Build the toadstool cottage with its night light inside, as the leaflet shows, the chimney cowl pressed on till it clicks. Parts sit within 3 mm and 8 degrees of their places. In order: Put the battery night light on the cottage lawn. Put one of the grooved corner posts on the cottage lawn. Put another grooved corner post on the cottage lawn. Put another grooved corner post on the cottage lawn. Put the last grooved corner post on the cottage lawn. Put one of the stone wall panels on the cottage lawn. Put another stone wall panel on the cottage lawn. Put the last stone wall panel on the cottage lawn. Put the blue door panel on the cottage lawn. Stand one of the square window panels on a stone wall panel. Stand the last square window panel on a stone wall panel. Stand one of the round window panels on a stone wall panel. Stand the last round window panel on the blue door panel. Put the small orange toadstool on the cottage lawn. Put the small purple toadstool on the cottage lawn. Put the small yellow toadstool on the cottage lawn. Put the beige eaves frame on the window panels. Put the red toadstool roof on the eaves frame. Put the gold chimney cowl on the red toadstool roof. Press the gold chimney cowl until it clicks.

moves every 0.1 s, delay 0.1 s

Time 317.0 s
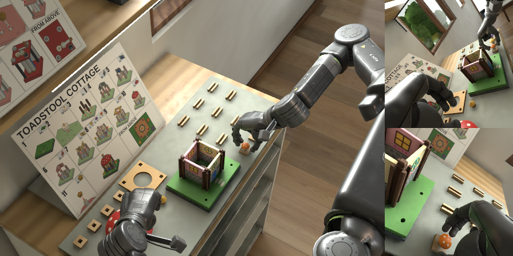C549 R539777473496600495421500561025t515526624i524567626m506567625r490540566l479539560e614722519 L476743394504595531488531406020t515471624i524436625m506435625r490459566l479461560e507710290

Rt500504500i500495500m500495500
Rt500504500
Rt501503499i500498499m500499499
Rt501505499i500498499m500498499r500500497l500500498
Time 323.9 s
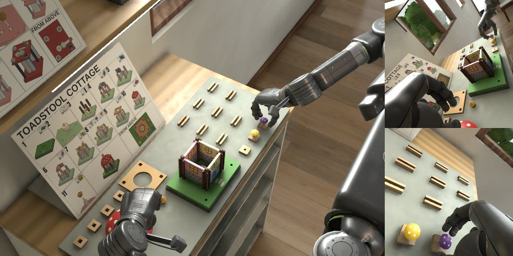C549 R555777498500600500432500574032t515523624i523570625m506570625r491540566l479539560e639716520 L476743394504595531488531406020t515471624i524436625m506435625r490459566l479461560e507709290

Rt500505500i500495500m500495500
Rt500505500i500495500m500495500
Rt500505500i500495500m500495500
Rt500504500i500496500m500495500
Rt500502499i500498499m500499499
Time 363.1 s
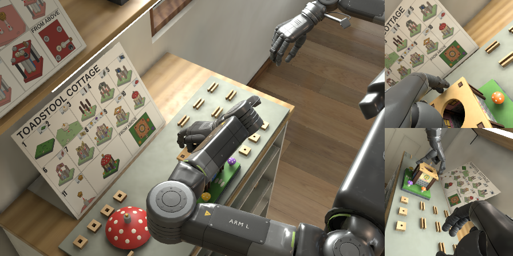C549 R568743528474595483420469449032t515524624i524571625m507570625r490541566l478539559e664706513 L506756449494600494584502446096t515513622i524393624m506394625r490459560l478459554e489703370

L500488499l500500503
Lr500501503l500500502
L500499498
Lr500499501
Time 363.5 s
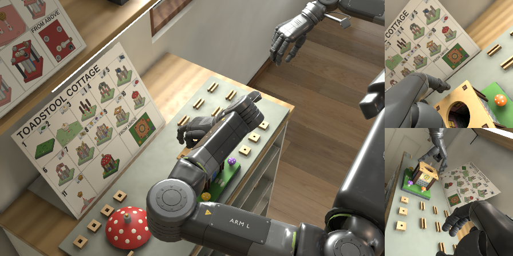C549 R568743528474595483420469449032t515524624i524571625m507570625r490541566l478539559e664706513 L506752449494600494584502446096t515512623i524398626m506394625r490461565l478460558e489701370

L499498497500501500500t500494502i500501500m500504500r500499502l501501501
L495494494500503499500t500489502i500507500m500510500r500499501
L490490490501505499500t500487501i500508499m500512500
L485490486501505499500t500489500m500512500
L481493482501505499500t500491499i500507499m500512500
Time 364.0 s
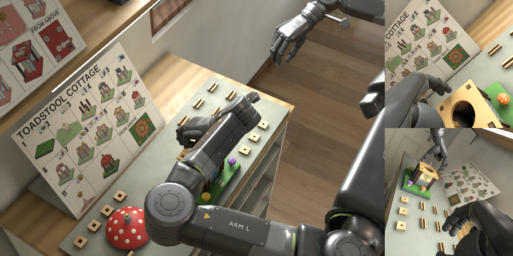C549 R568743528474595483420469449032t515524624i524571625m507570625r490541566l478539559e664706513 L503750447494600494582502443080t515500625i523407626m506404625r490460566l479461559e487701364

L476498479501505499500t500490500i500511500m500512500e494498466
L474501476501505499500t500488500i500513500m500512500
L472503475501505499500t500488500i500512500m500512500
L473505475501504499500t500490500i500511500m500512500
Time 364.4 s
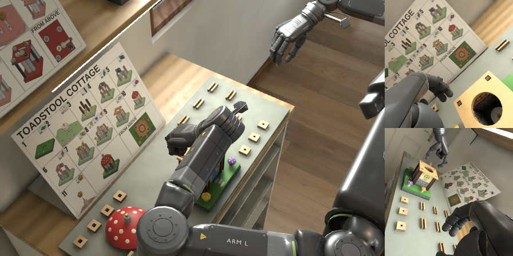C549 R568743528474595483420469449032t515524624i524571625m507570625r490541566l478539559e664706513 L493749439495600496578501437053t515488625i523419625m506419625r490460566l479461559e485701348

L472507475501504499500t500492500i500505500m500505500
L472506476501505499500t500498500i500505500m500504500
L472506476501505499500t500497500
L472507475501505499500t500498499m500503499
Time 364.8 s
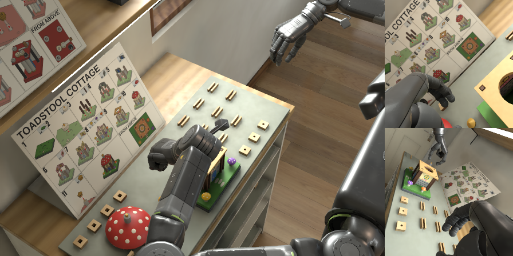C549 R568743528474595483420469449032t515524624i524571625m507570625r490541566l478539559e664706513 L482752429496600497573501432037t515480625i523428625m506428625r490460566l479461559e486704333

L472507475501504499500t500500499m500501500
L472507476501504499500t500499500e506501473
L472507476500504499500
L473507476500504499500
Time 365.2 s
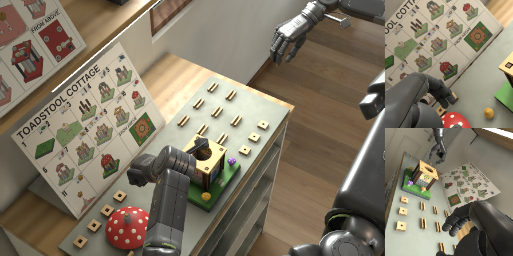C549 R568743528474595483420469449032t515524624i524571625m507570625r490541566l478539559e664707513 L471756419498600499569500427034t515478624i523429625m506429625r490460566l479461559e488706321

L474507477501504499500
L476509478501504499500
L480509482501504499500
L486509487501504499500
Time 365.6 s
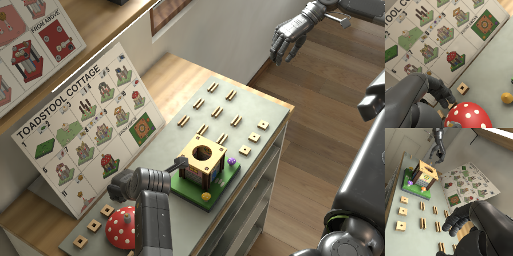C549 R568743528474595483420469449032t515524624i524571625m507570625r490541566l478539559e664707513 L460759410499600499564500423033t515477624i523429625m506429625r490460566l479461559e491708313

L491509492501504499500
L495508495
L498505497500501500500
hold
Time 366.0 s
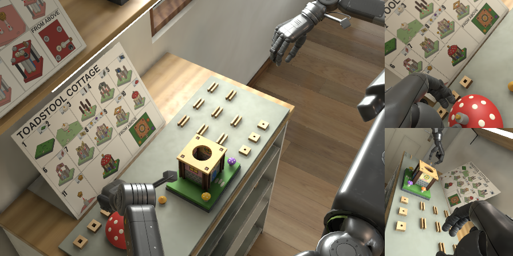C549 R568743528474595483420469449032t515524624i524571625m507570625r490541566l478539559e664707513 L457763407500600500561500421033t515477624i523429625m506429625r490460566l479461559e492709312

hold
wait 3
L501500500
hold
hold
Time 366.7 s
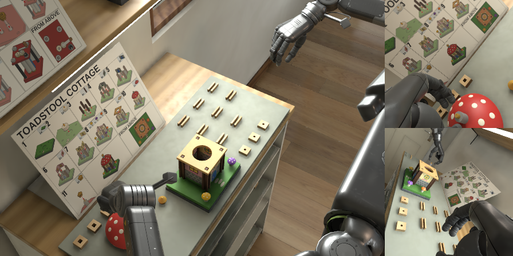C549 R568743528474595483420469449032t515524624i524571625m507570625r490541566l478539559e664707513 L457763408500600500561500421033t515477624i523429625m506429625r490460566l479461559e492709312

hold
L500507500
L500514500
L500518499e500504502
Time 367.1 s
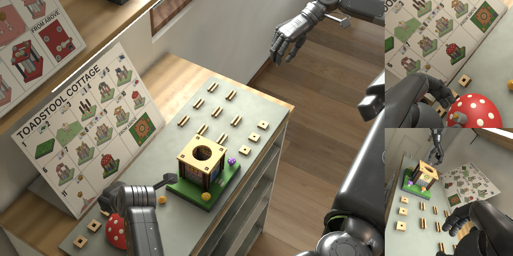C549 R568743528474595483420469449032t515524624i524571625m507570625r490541566l478539559e664707513 L457766408500600500561500421033t515477624i523429625m506429625r490460566l479461559e492711312

L500516499e500503502
L500510499
hold
hold
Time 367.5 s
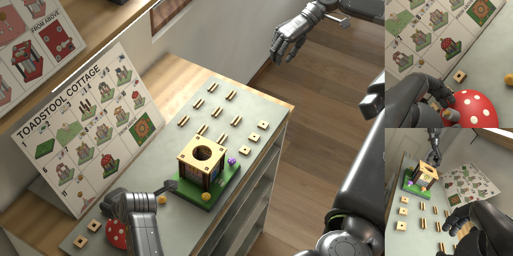C549 R568743528474595483420469449032t515524624i524571625m507570625r490541566l478539559e664706513 L457771408500600500561500421033t515477624i523429625m506429625r490460566l479461559e492712313

hold
Lt500497500i500503500m500503500
Lt500495500i500505500m500505500
Lt500495500m500505500
Lt500495500i500505500m500505500
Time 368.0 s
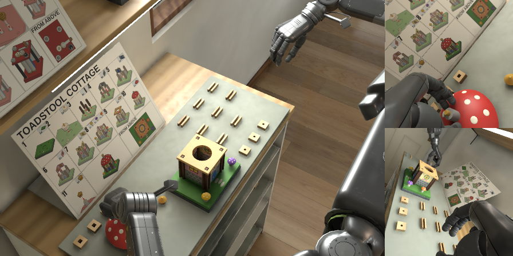C549 R568743528474595483420469449032t515524624i524571625m507570625r490541566l478539559e664706513 L457771408500600500561500421025t515473624i523434625m506434625r490460566l479461559e492711312

Lt500496500i500505500m500505500
Lt500496500i500505500m500505500
Lt500496500i500505500m500506500
Lt500501500i500505500m500506500
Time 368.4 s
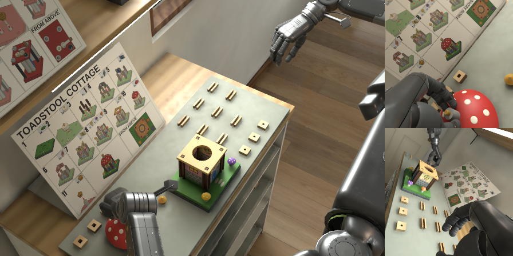C549 R568743528474595483420469449032t515524624i524571625m507570625r490541566l478539559e664706513 L457771408500600500561500421015t515469625i523439625m506440626r490460566l479461559e492711312

Li500505500m500506500
Lt500499500i500502500m500501500
Lt500492498i500501499m500502498
Lt501487497i500502499m500502498r500500497l500499498
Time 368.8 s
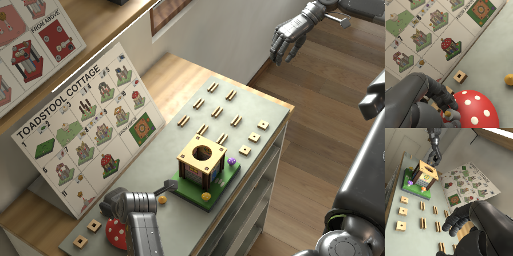C549 R568743528474595483420469449032t515524624i524571625m507570625r490541566l478539559e664706513 L457771408500600500561500421013t515470625i524442626m506442626r490460566l479461559e492711312

L500498499t501485496i499504498m500505497l501500497
L500490499t501488496r500500497
L500480500i499506498m499507497r500500497l501500498
L503465503t500489497r500500497l500500498
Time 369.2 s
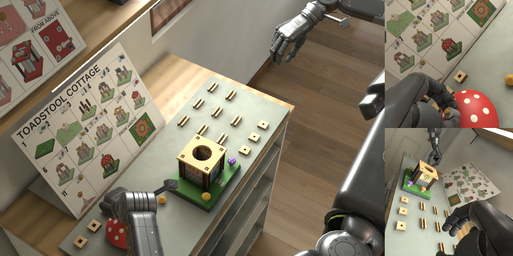C549 R568743528474595483420469449032t515524624i524571625m507570625r490541566l478539559e664706513 L457769407500600500561500421011t516467624i524442625m507442625r490460563l479461556e492711312

L508455506r500500497l500500498
L516451513r500500497l500500498
L524456519e495480513
L531463525r500499497l500499498
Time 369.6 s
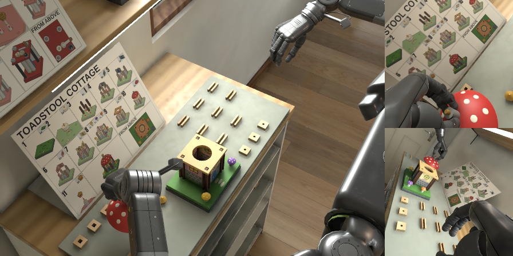C549 R568743528474595483420469449032t515524624i524571625m507570625r490541566l478539559e664706513 L463750413500600500561500421010t515468624i524442625m506442625r491460559l479461554e491704315

L535470529
L539479532
L540484533r499499499l500499499
L541489534e493489538
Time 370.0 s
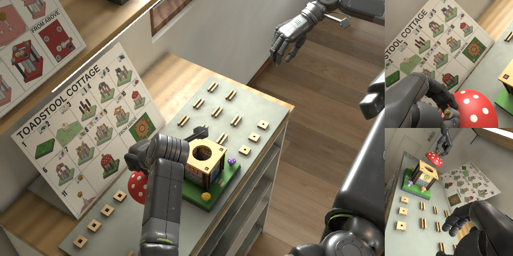C549 R568743528474595483420469449032t515524624i524571625m507570625r490541566l478539559e664706513 L478740426500600500561500421010t515468624i524442625m506442625r490459557l479460552e487699327

L542491534e495488542
L542492534r500498499l500499499e497489544
L542493534e499490545
L540495532e502491545
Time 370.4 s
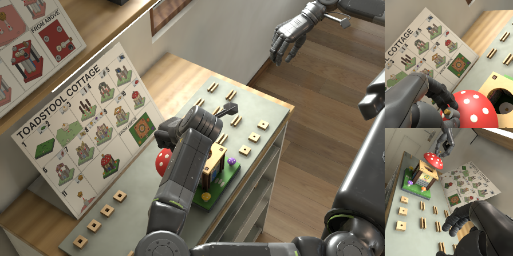C549 R568743528474595483420469449032t515524624i524571625m507570625r490541566l478539559e664706513 L496737441500600500561500421010t515468624i524442625m506442625r490457556l478458551e486694345

L534499527e504494541
L523504518e503499528
L512507509e501501515
L504506501
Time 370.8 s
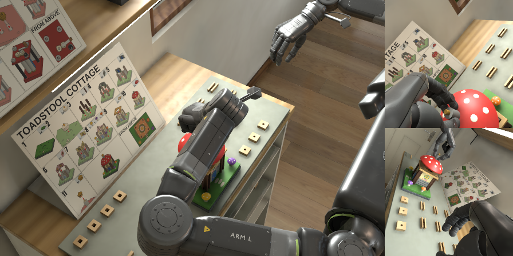C549 R568744529474595483420469449032t515524624i524571625m507570625r490541566l478539559e664706513 L506739449500600500561500421010t515467624i524442625m506442625r490457556l478458551e487693357

hold
hold
hold
hold
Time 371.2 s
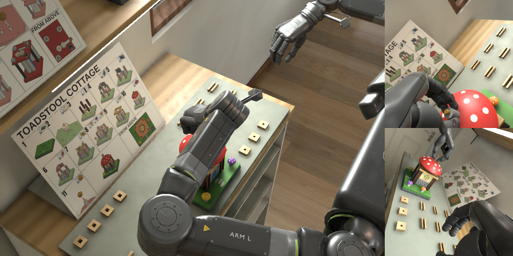C549 R568743528474595483420469449032t515524624i524571625m507570625r490541566l478539559e664706513 L506740449500600500561500421010t515467624i524442625m506442625r490457556l478458551e487694357

L500499498502500500500
L499500497503500499500
L499502497
L499502498
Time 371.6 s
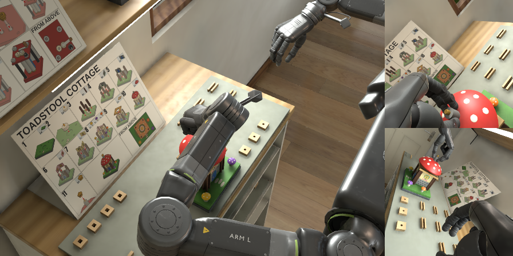C549 R568743528474595483420469449032t515524624i524571625m507570625r490541566l478539559e664706513 L506740449501600502561501421010t515467624i524442625m506442625r490457556l478458551e486695356

L500502499
L500502499
L501503499
L500504498
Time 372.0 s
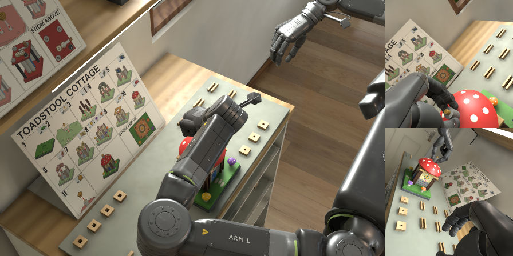C549 R568743528474595483420469449032t515524624i524571625m507570625r490541566l478539559e664706513 L506742449501600502561501421010t515467624i524442625m506442625r490457556l478458551e486696356

L500503498
L500501498
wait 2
Lt500494498i499503499m500503499
Lt501500500i500500501m500501500
Lt500501500i500499500m500499500
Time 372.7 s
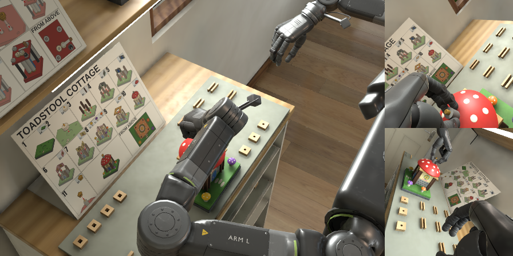C549 R568743528474595483420469449032t515524624i524571625m507570625r490541566l478539559e664706513 L506743449501600502561501421012t516469624i524442626m506442626r490457556l478458551e486696356

Lt500501500i500498500m500498500
Lt500502499i500498499m500497499
Lt500503500i500497500m500497500
Lt500508500i500491500m500491500r500502504l500501503
Lt500508500i500489500m500489500
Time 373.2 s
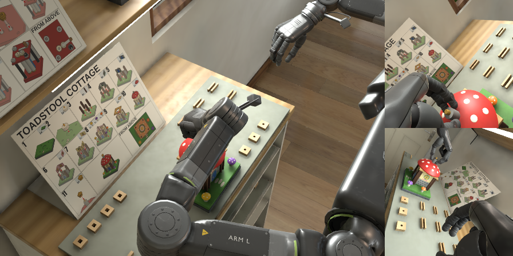C549 R568743528474595483420469449032t515524624i524571625m507570625r490541566l478539559e664706513 L506743449501600502561501421017t516471624i524440625m506439625r490457556l478458551e486696356

Lt500505500r500502507l501502506
Lm500496500l500501503
Lr500500504l500500503
Lr500500502l500500502
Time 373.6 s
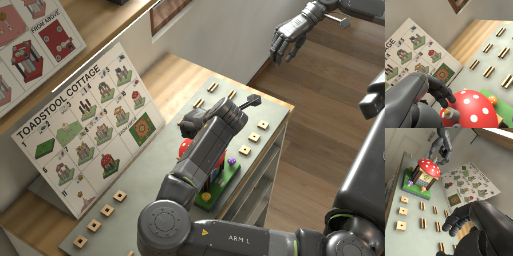C549 R568743528474595483420469449032t515524624i524571625m507570625r490541566l478539559e664706513 L506743449501600502561501421034t515478624i524429625m506428625r490459563l478460556e486696356

Lr500500502
hold
Lr500500502l501500501
hold
L500493499
L500484499l500501501
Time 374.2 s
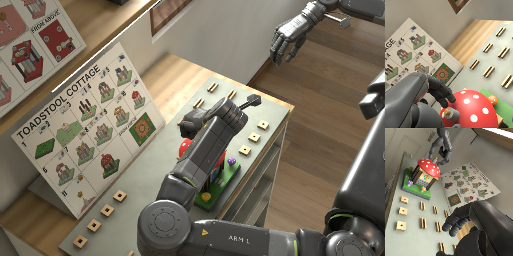C549 R568743528474595483420469449032t515524624i524571625m507570625r490541566l478539559e664706513 L506742449501600502561501421034t515478624i524429625m506428625r490459566l479460559e486696356

L499479498
L496481496
L488491490
L477503482
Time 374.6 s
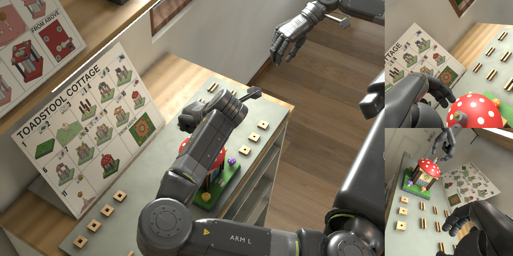C549 R568743528474595483420469449032t515524624i524571625m507570625r490541566l478539559e664706513 L504736448501600502561501421034t515478624i524429625m506428625r490459566l479461560e486693353

L468514475
L463520471e498512463
L464525472499500501500
L466531475
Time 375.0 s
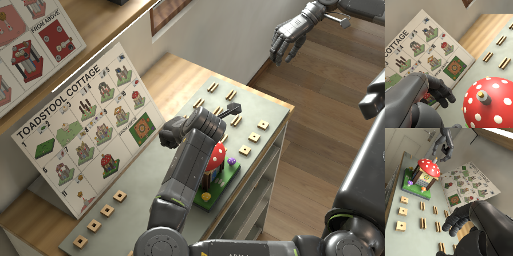C549 R568743528474595483420469449032t515524624i524571625m507570625r490541566l478539559e664706513 L490743437501600502561501421034t515478624i524429625m506428625r490459566l479461560e486698339

L472538479
L478543483499500500500
L484547487
L488550491e501520494
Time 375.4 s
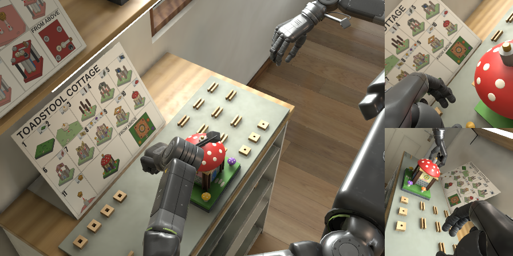C549 R568743528474595483420469449032t515524624i524571625m507570625r490541566l478539559e664706513 L480761430500600500561500421034t515478624i524429625m506428625r490459566l479461560e486708331

L494545494e501518498
L497535496
L500521498
L500509499
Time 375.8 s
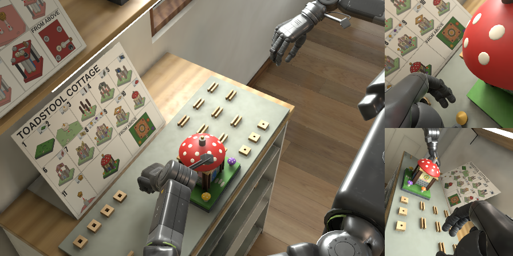C549 R568743528474595483420469449032t515524624i524571625m507570625r490541566l478539559e664706513 L479776429501600500561500421034t515478624i524429625m506428625r490459566l479461560e487714331

hold
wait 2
L500505499
L501510499
L501513499
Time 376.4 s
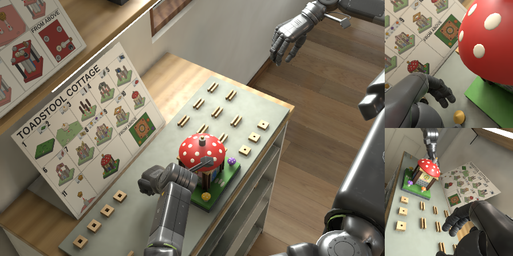C549 R568743528474595483420469449032t515524624i524571625m507570625r490541566l478539559e664706513 L479778429500600500561500421034t515478624i524429625m506428625r490459566l479461560e487716331

L500511499
L500507498
hold
L500499499
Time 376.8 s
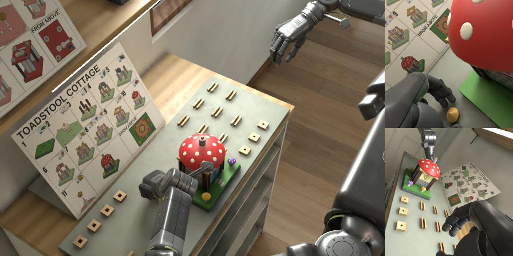C549 R568743528474595483420469449032t515524624i524571625m507570625r490541566l478539559e664706513 L479782429500600500561500421034t515478624i524429625m506428625r490459566l479461560e487718331

hold
Lt500498500i500502500m500503500
Lt500495500i500505500m500505500
Lm500505500
Lt500496500i500505500m500505500
Lt500496500i500505500m500505500
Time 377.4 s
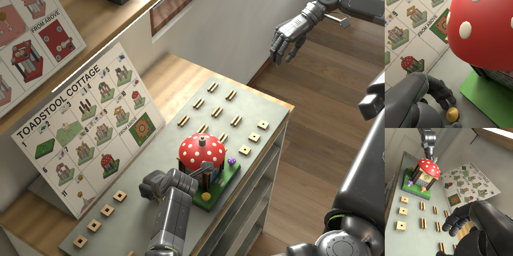C549 R568743528474595483420469449032t515524624i524571625m507570625r490541566l478539559e664706513 L479782429500600500561500421025t516473624i524433625m506433625r490459566l479461560e487718331

Li500505500m500505500
Lt499496500i499505500m500505500
Lt499501500i499505500m500500499
Lt500498499i499501500m500502499
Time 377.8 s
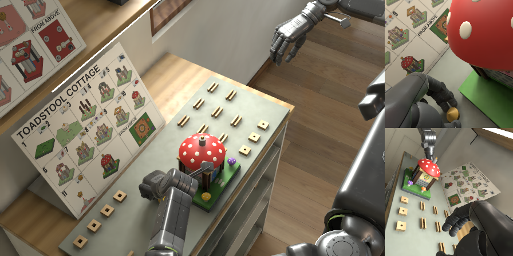C549 R568743528474595483420469449032t515524624i524571625m507570625r490541566l478539559e664706513 L479782429500600501561500421019t515472625i524438626m506438626r490459566l479461560e487718331

Lt501493498i500502499m500503498r500500498l500500498
L500498499t501492498i500501499r500500497l501500497
L500491499t501494499m500503499
L500480499r500500497l501499497
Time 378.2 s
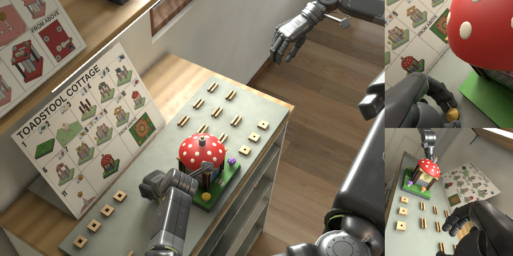C549 R568743528474595483420469449032t515524624i524571625m507570625r490541566l478539559e664706513 L479782429500600500561500421018t515471624i524439625m506438625r490459565l479461558e487718331

L499466499r500500497
L500456499r500500497e499477499
L502450500r500499498l500499499e499473500
L506449503t500494499r500499498l500499499
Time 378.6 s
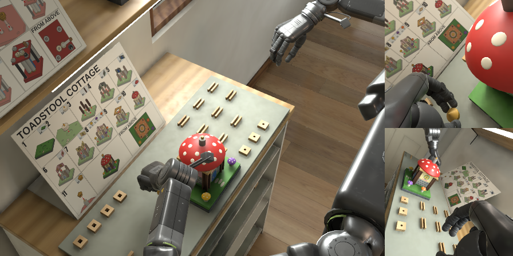C549 R568743528474595483420469449032t515524624i524571625m507570625r490541566l478539559e664706513 L479767429500600501561500421018t516471624i524438625m506438625r490460561l479460555e486709330

L514453509499501500500
L523457516499503500500l500500499
L530464521500503500500i499503499m500504499r499499499
L533466523500503500500t500494498
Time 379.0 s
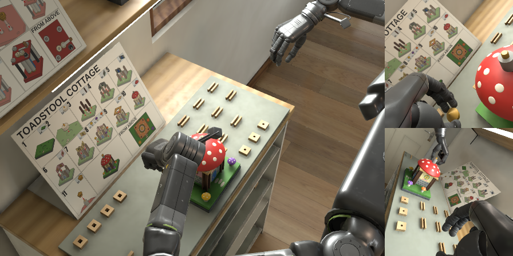C549 R568743528474595483420469449032t515524624i524571625m507570625r490541566l478539559e664706513 L486749434500600500559500419018t516471624i524438625m506438625r490459560l479459554e486701337

Re500500501 L534468524500503500500t500493498r500499499l500500499e501478532
L534468524500503500500r500500499
L531472522500503500500
L528478518r500500499
